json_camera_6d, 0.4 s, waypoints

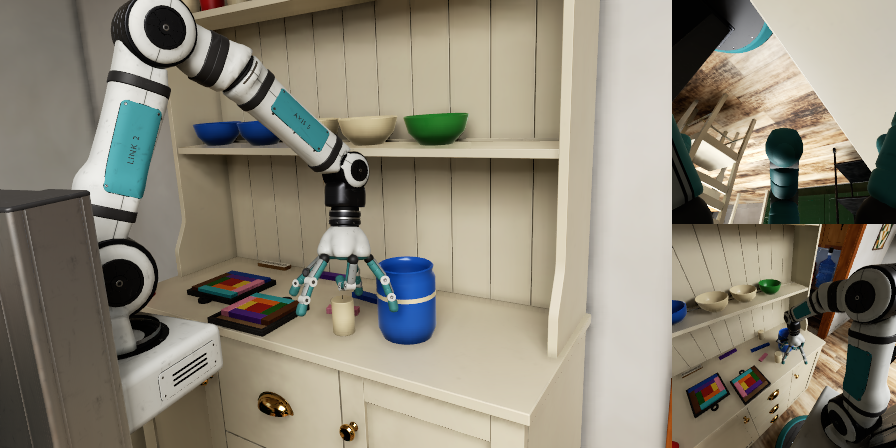R 14 153 1016, -2 100 0, 82 2 -57, 140, tips 0 -119 127, 111 -37 130, 55 76 145, 13 -17 93, -89 -29 145. Base. Camera 489, -6 -97 -23
{"arm": {"position": [0.014, 0.153, 1.016], "rotation": [0.567, 0.006, 0.824, 0.823, 0.015, -0.567], "gripper": 0.140, "thumb": [0.000, -0.119, 0.127], "index": [0.111, -0.037, 0.130], "middle": [0.055, 0.076, 0.145], "ring": [0.013, -0.017, 0.093], "little": [-0.089, -0.029, 0.145]}, "base": [0.000, 0.000, 0.000]}

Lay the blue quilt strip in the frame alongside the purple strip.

{"arm": {"position": [0.035, 0.201, 1.009], "rotation": [0.582, 0.026, 0.813, 0.813, 0.009, -0.582], "gripper": 0.140, "thumb": [0.000, -0.119, 0.128], "index": [0.111, -0.038, 0.130], "middle": [0.055, 0.076, 0.145], "ring": [0.013, -0.017, 0.093], "little": [-0.089, -0.029, 0.145]}, "base": [0.000, 0.000, 0.000]}
